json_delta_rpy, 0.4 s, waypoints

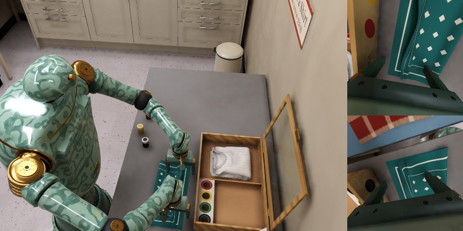R 488 -104 26, 4 4 -100, -100 4 -4, 101. L 490 109 25, 2 -5 -100, -100 1 -2, 102. Base. Camera 579 -725 1261, -10 69 -72, 99 13 -1

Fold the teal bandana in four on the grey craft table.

{"right": {"position": {"x": -5.6, "y": -9.2, "z": 13.6}, "rotation": {"roll": -0.4, "pitch": 1.0, "yaw": 0.0}, "grip": 0.70}, "left": {"position": {"x": -5.8, "y": 10.0, "z": 15.0}, "rotation": {"roll": 0.2, "pitch": 1.0, "yaw": 0.0}, "grip": 0.70}}
